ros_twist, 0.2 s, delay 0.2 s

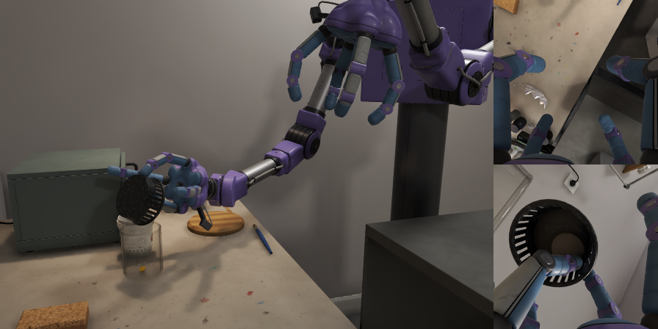R 820 -403 214, 95 -9 30, -29 7 95, 0, tips 0 0 172, 116 0 177, 0 16 175, -123 0 175. L 732 -2 390, 16 -24 -96, -87 -50 -2, 122, tips 0 71 179, 70 0 179, 0 -70 179, -70 0 179. Camera 1424 273 440, -81 -54 -21, -56 83 -1

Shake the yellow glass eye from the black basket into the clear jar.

right_twist: {linear: {x: -0.039, y: 0.001, z: -0.009}, angular: {x: -0.03, y: -0.20, z: -0.06}}
right_gripper: {position: 0.000}
right_thumb: {thumb_x: 0.000, thumb_y: 0.000, thumb_z: 0.000}
right_index: {index_x: 0.000, index_y: 0.000, index_z: 0.000}
right_middle: {middle_x: 0.000, middle_y: 0.000, middle_z: 0.000}
right_ring: {ring_x: 0.000, ring_y: 0.000, ring_z: 0.000}
left_twist: {linear: {x: 0.000, y: 0.001, z: 0.000}, angular: {x: 0.00, y: 0.00, z: 0.00}}
left_gripper: {position: 0.122}
left_thumb: {thumb_x: 0.000, thumb_y: 0.000, thumb_z: 0.000}
left_index: {index_x: 0.000, index_y: 0.000, index_z: 0.000}
left_middle: {middle_x: 0.000, middle_y: 0.000, middle_z: 0.000}
left_ring: {ring_x: 0.000, ring_y: 0.000, ring_z: 0.000}
